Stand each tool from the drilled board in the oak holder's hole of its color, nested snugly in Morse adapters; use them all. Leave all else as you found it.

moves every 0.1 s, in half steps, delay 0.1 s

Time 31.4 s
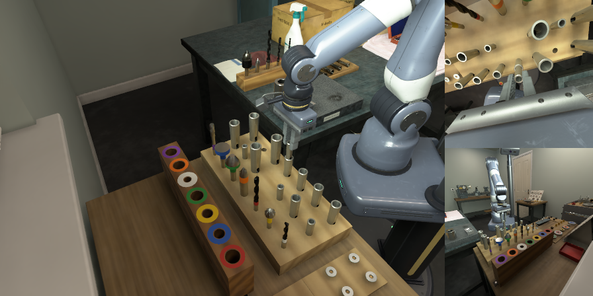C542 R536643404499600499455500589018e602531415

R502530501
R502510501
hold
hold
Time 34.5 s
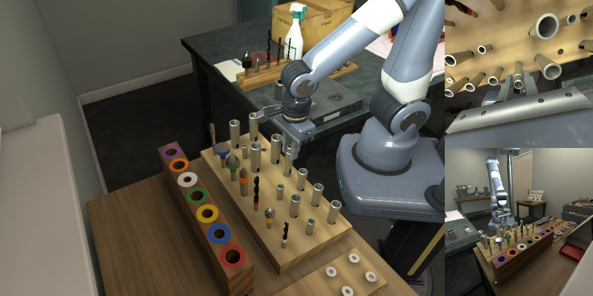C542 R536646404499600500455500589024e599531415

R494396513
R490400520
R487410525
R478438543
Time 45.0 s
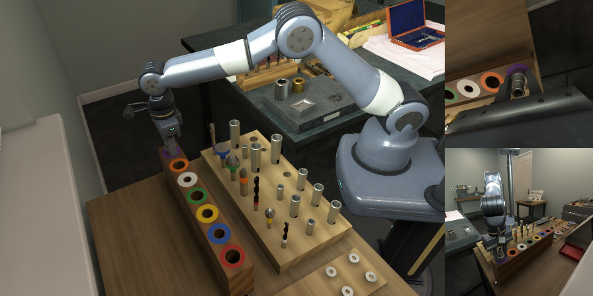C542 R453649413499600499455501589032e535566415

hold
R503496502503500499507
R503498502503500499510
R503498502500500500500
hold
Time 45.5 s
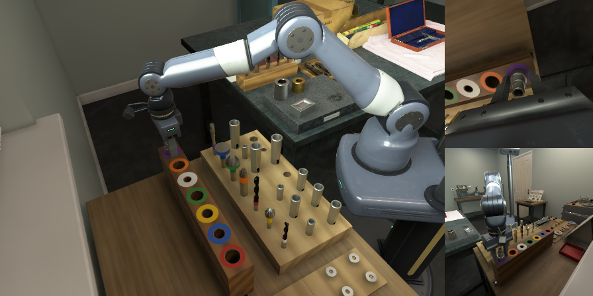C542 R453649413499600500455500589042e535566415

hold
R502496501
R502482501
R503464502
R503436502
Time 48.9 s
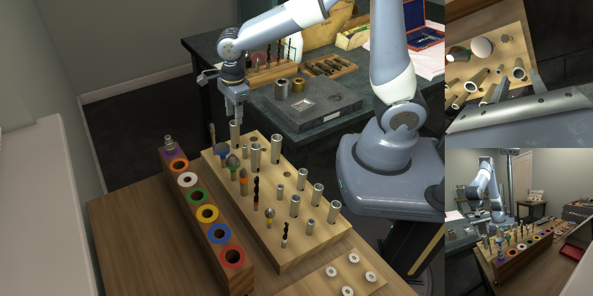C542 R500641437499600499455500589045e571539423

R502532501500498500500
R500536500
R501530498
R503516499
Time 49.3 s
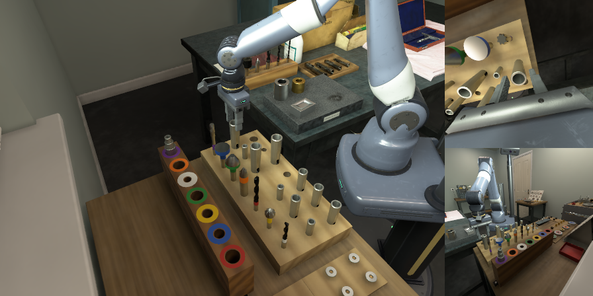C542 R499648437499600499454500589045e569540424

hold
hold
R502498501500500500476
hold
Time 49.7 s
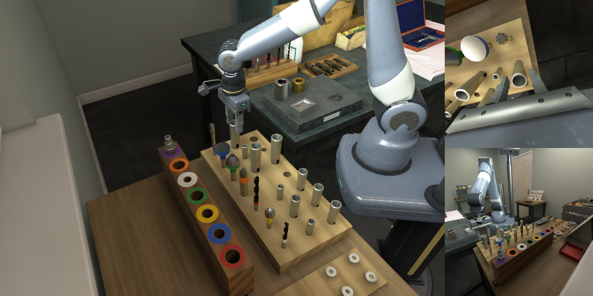C542 R500649437499600499454500589045e568541424

hold
hold
hold
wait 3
R502482501
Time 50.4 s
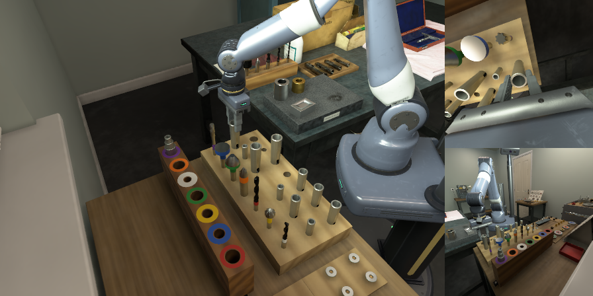C542 R500649437499600499454500589032e568541424

R502458501
R500428500
R500404496
R496398481
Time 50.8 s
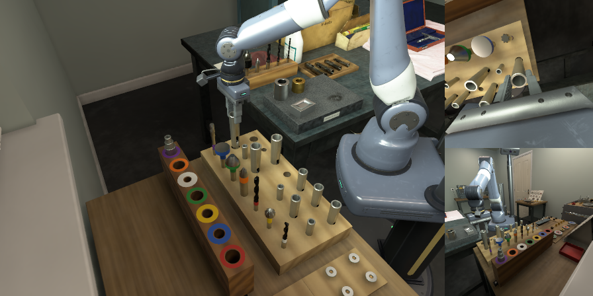C542 R499638437499600499454500589032e572539423

R490406463
R479418447
R470432439
R451456436
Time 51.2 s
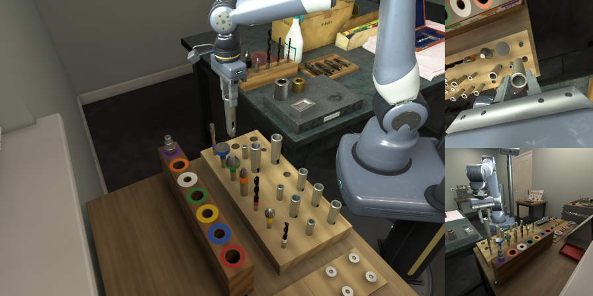C542 R496619428499600500454500589032e578536420

R431478437
R421490438
R420494440
R419492442499502502500
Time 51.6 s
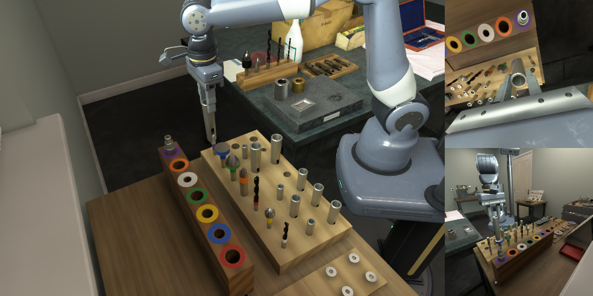C542 R481615414500600500454500589032e567541416

R420494443
R432498450
R445502460
R462506474
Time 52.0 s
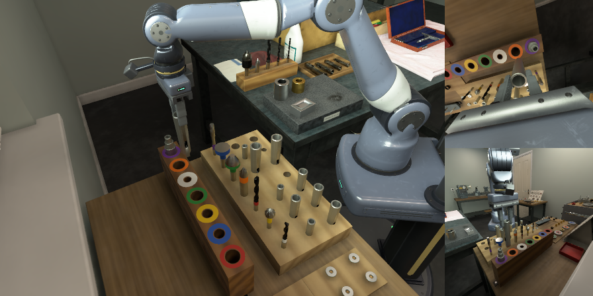C542 R464615403500600499455500589032e551551411

R481508485
R493504496
R500502500
hold
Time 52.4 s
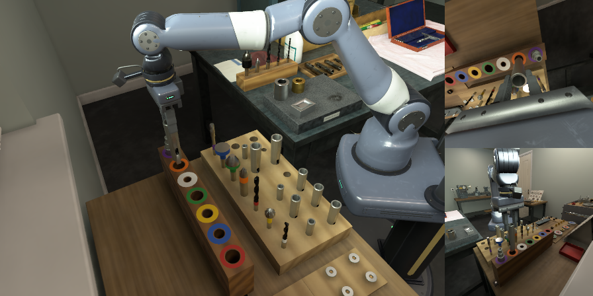C542 R460617399499600499455500589032e545556409

hold
R502496501
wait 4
R503496502
R505494503
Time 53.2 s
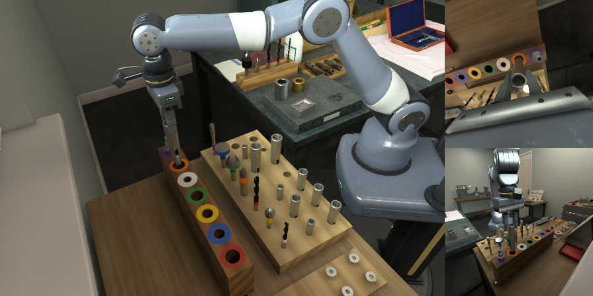C542 R460617399499600499455500589032e545556409

hold
hold
hold
R503502502
R503508502
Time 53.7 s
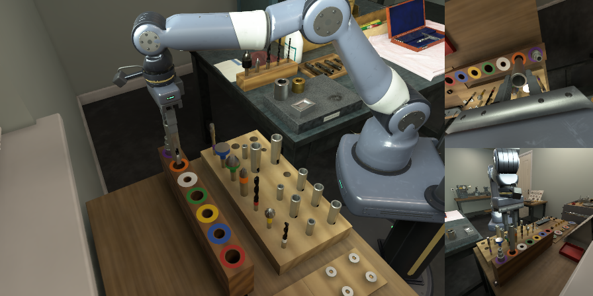C542 R460617400499600499455500589032e545556409

R503510502
R503516502
R503536502
R502558501
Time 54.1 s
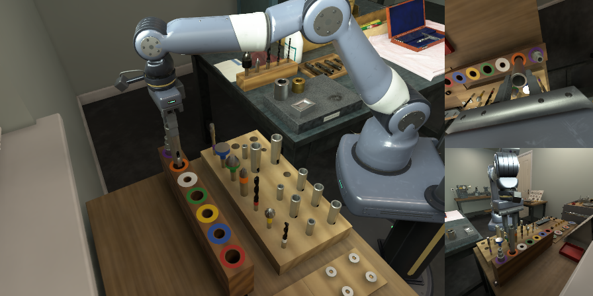C542 R460621400499600499455500589032e545556409

R502574501
R502582501
R503584502
R503576502
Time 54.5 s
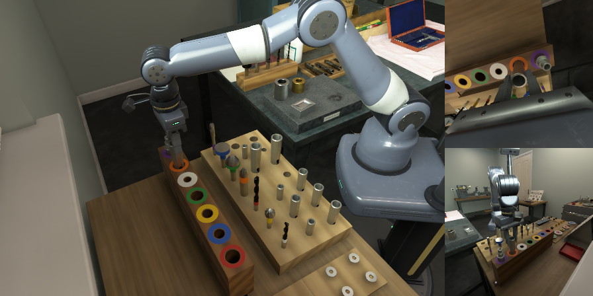C542 R460636400499600499455500589032e543558409

R502550501
R503524502
R503506502
hold
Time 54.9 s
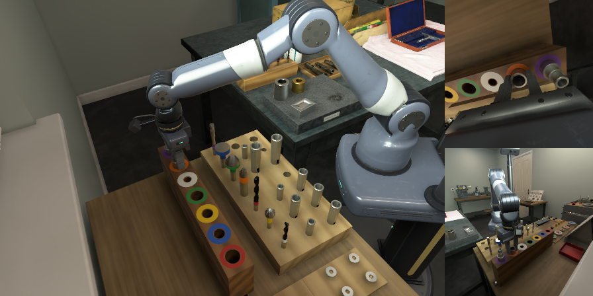C542 R460649400499600499455500589032e540561409

hold
R502498504500500500507
R502500504502500501510
hold
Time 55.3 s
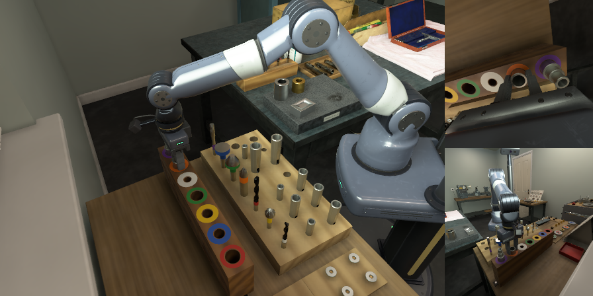C542 R460649400499600499455500589036e540561409

R503498499
hold
R502494501
R502480501
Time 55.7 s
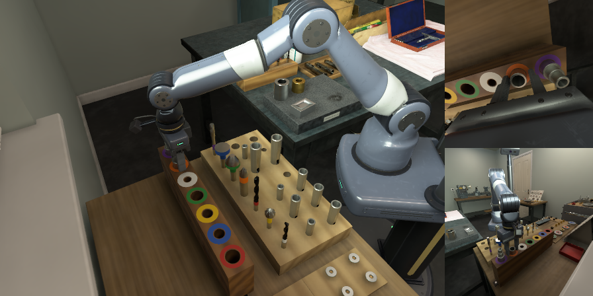C542 R460649400499600500455499589042e540561409

R503464502
R510446504
R518436509
R543454522
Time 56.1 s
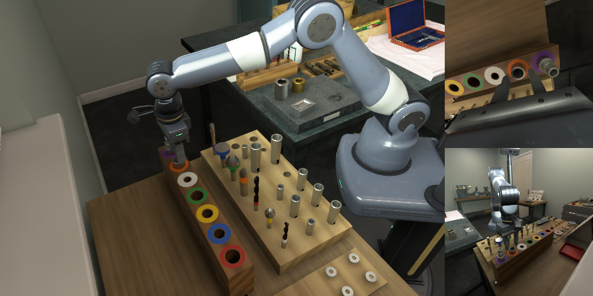C542 R461640400498600500455499589042e542559409

R566480534
R582498542
R591506548498500499489
R591508548
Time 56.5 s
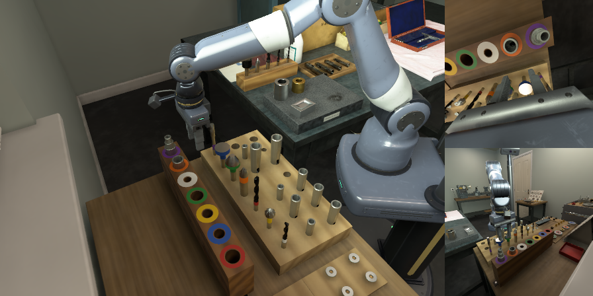C542 R478637409498600499455500589040e558546413

R591508548
R591508548
R589510547
R580518541
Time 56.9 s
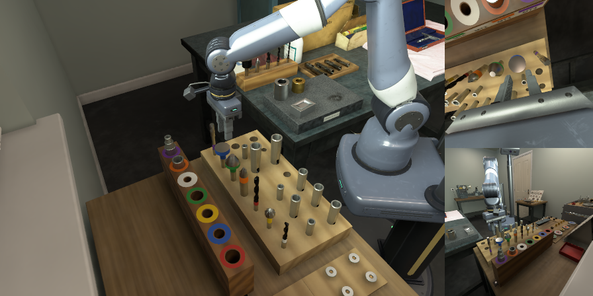C542 R498639419498600499455500589031e572538417

R565530532
R539546520
R515556510
R503546502
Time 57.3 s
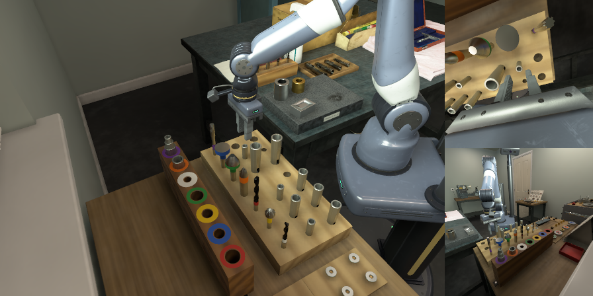C542 R507647424498600499455500589031e576537418

R502530501
R502514501
R502506501
hold
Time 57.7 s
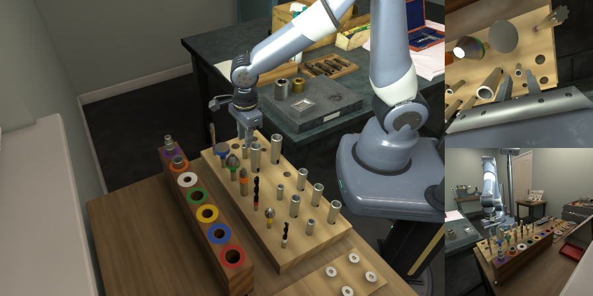C542 R507653424499600499455500589031e571538419

hold
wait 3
R498500499
hold
hold
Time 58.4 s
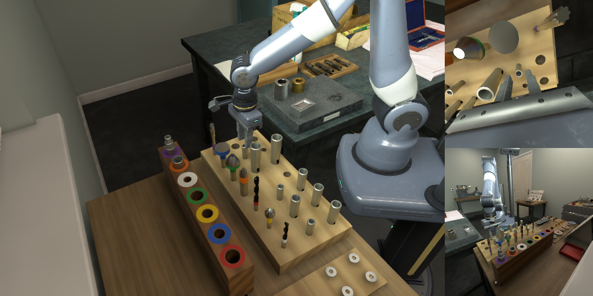C542 R507653423499600499455500589031e571539419

hold
R502512501
R502526501
R502528501
R502522501
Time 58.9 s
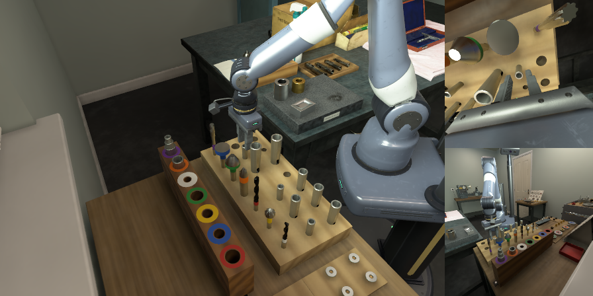C542 R507657423499600499455500589031e568540419

R502512501
hold
hold
R502500501500498500478
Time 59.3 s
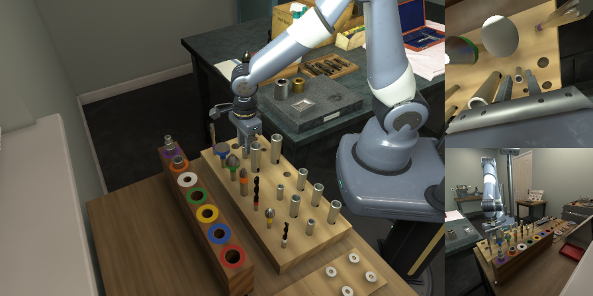C542 R507659423499600499455500589031e567540419

hold
hold
hold
hold
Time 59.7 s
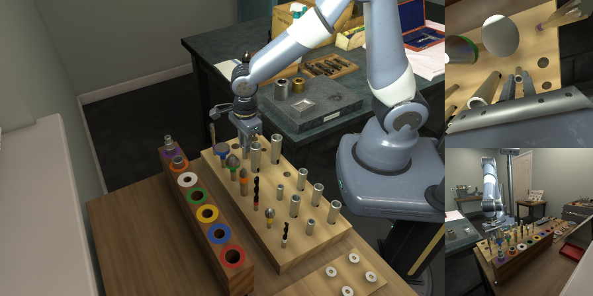C542 R507660424499600499454500589018e567541419

hold
R500480500
R500458500
R500430500
R498408499
R489400488
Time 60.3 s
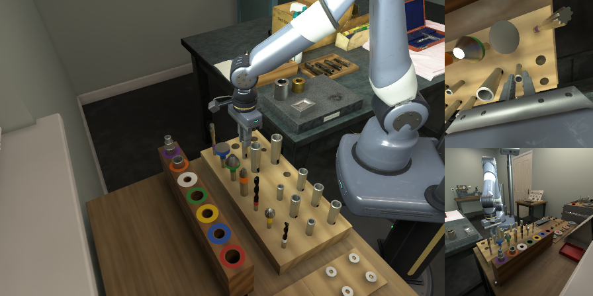C542 R506651423499600499454500589018e572538419

R477406476
R463412465
R454424457500502500500
R444444446
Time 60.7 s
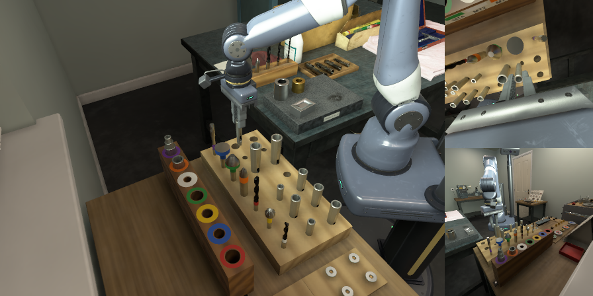C542 R500628417499600499454500589018e578536416

R436464436
R430484432
R426498430
R428506431
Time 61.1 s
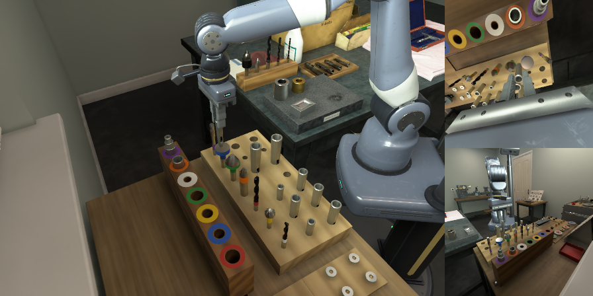C542 R487622405499600500455500589018e569540413

R430510432
R439514440
R452516453
R468514468
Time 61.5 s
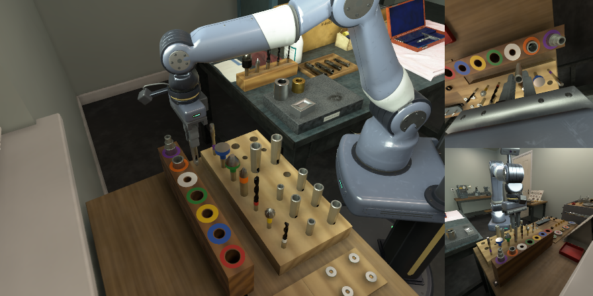C542 R472624390500600500455500589018e554549406

R485512483
R494508494
R500502500
R503500502
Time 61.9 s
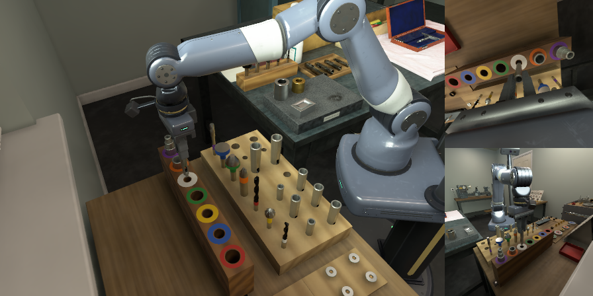C542 R467627386499600499455500589018e549553403

R503500502
hold
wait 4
R502498504
hold
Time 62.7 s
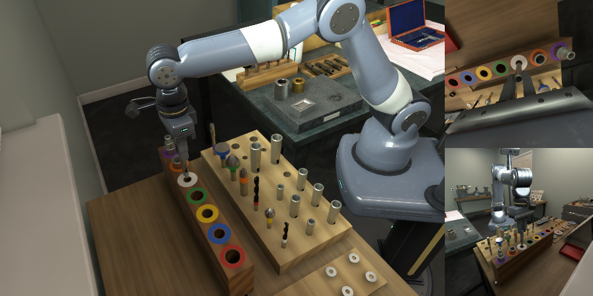C542 R467628386499600499455500589018e549553403

R503496502
hold
hold
R502502501
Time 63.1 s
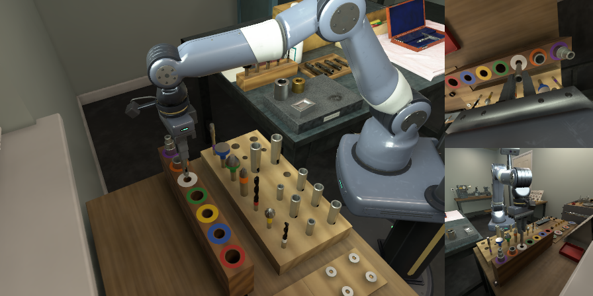C542 R467628386499600499455500589018e549553404

R502508501
R503514502
R503518502
R502534501
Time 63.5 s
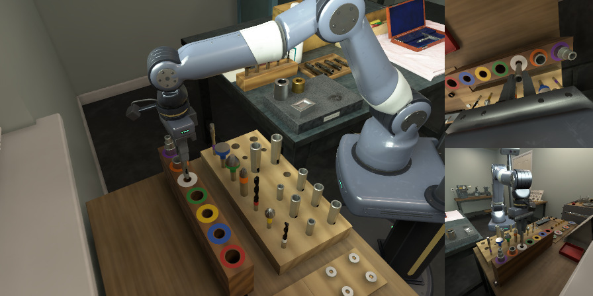C542 R467630386499600499455500589018e549553404

R502552501
R502568501
R502574501
R503556502
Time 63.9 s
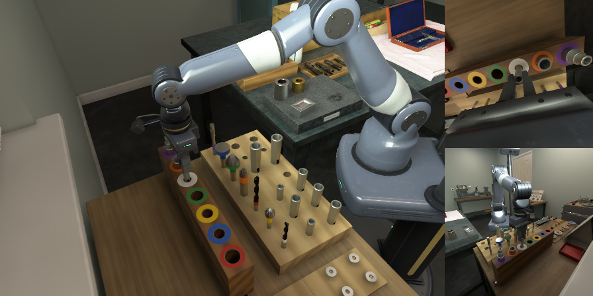C542 R467643386499600499455500589018e545557403

R503528502
hold
hold
R502500501500500500507
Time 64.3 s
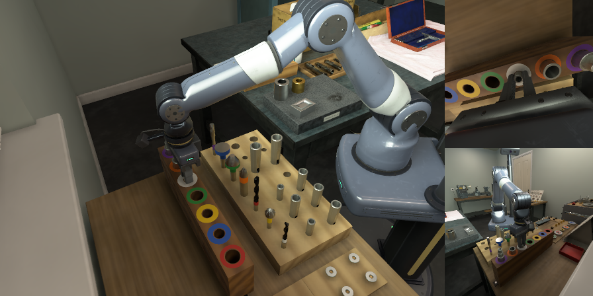C542 R467649386499600499455500589018e545557403

R502500501500500500510
hold
hold
R503496502
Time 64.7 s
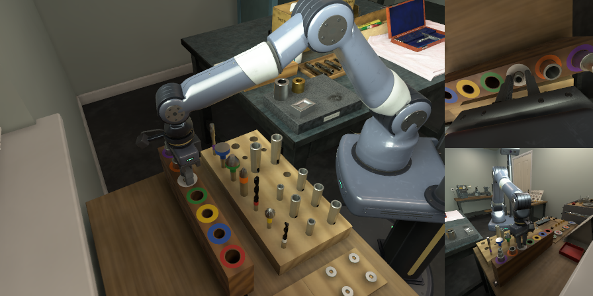C542 R467649386499600499455500589028e544558403

R503494502
R502480501
R503464502
R518450502
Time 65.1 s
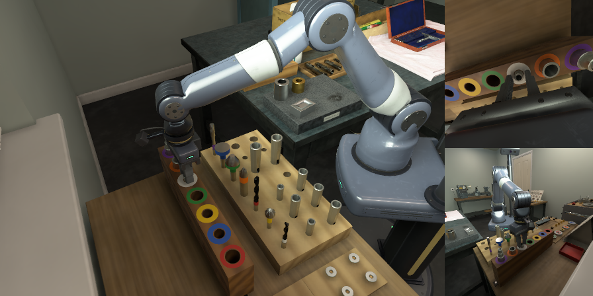C542 R467647386499600499455500589028e545557403

R538442500
R566456497
R590474496
R602484496
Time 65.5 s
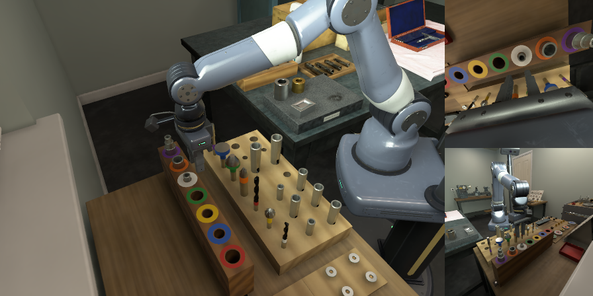C542 R478637385499600499455500589028e554550404

R604486497500500500503
R605486495
R605488495
R602500496
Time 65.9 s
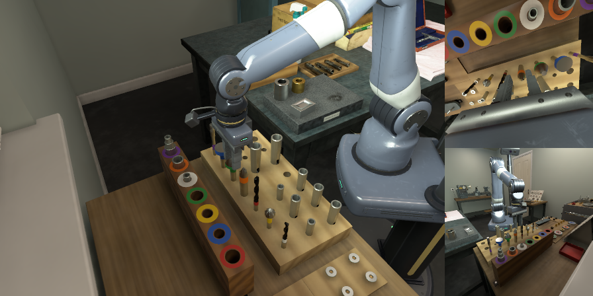C542 R503634383498600499455500589031e576537406

R596514497
R585540497
R572562498
R555568499
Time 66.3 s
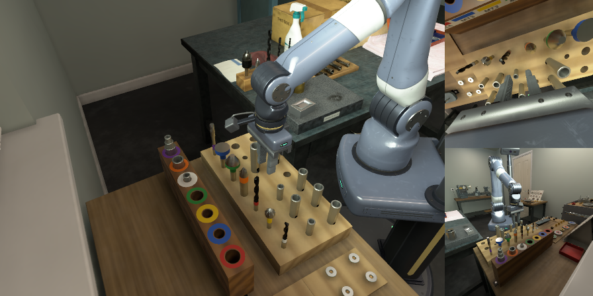C542 R520640382498600499455500589031e586534408

R540562500
R526544500
R514526500
R506512502
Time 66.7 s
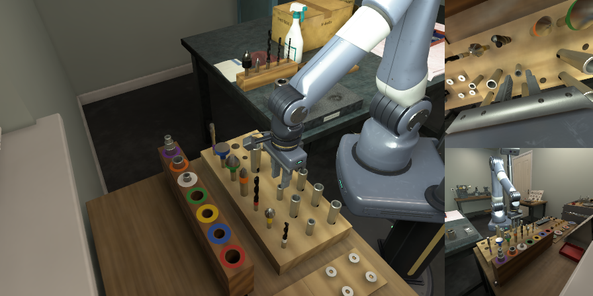C542 R528652382498600500455500589031e585534406

R502506501
hold
hold
hold
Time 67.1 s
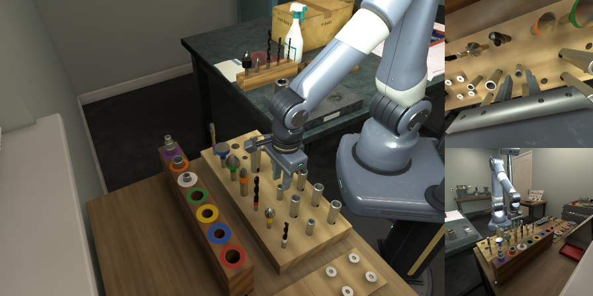C542 R528653382499600499455500589031e584535406

hold
hold
hold
R499500502
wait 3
R502514501
R502528501499498497500
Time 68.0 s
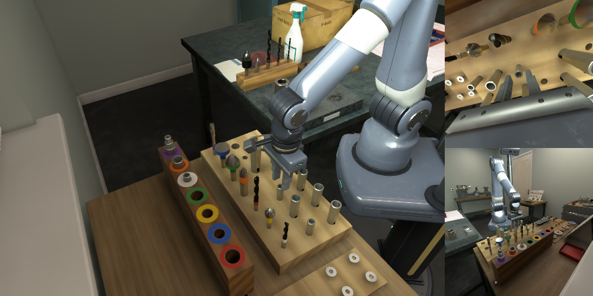C542 R528654382498600499455500589031e583535405

R502530501
R501522503
R501512503
hold
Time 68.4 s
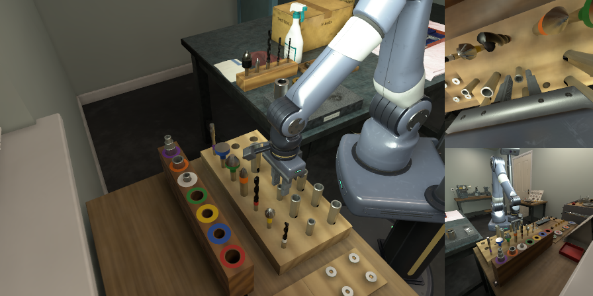C542 R528659382500600499454501589031e579536404

hold
R502498501500500500478
hold
hold
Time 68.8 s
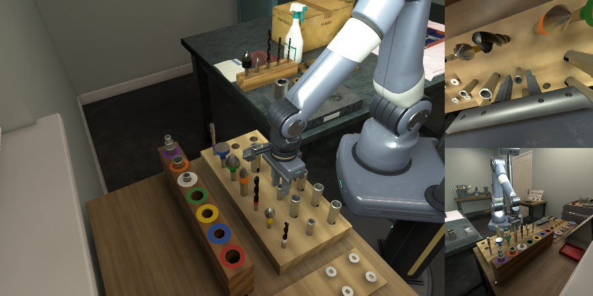C542 R528660382500600499454501589027e579537404

hold
hold
hold
R500484500
R500466500
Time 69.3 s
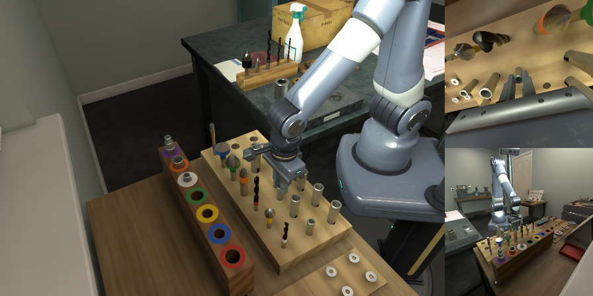C542 R528659382500600499454501589018e579536404

R502440501
R502418504
R512410507
R522412514
